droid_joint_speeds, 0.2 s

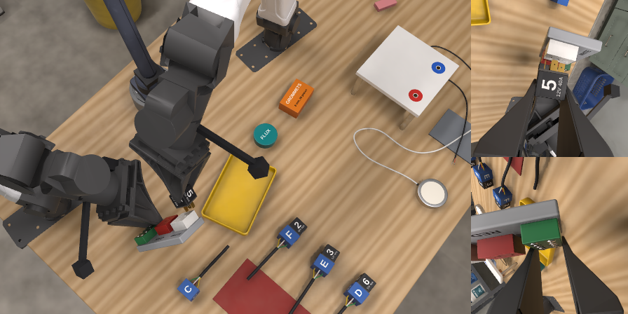R joints 37 -60 156 39 80 -99, 247 -178 900, 45 55 -70, -46 -53 -72, 25. L joints 67 15 76 59 84 -96, 266 -113 1001, 9 -49 -87, 24 -83 50, 27. Camera 480 -200 1724, -26 24 -93, 65 76 1

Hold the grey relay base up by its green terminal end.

[0.00, -0.01, 0.00, 0.00, 0.00, -0.01, 0.80, 0.00, 0.00, 0.02, -0.01, 0.00, 0.00, 0.77]
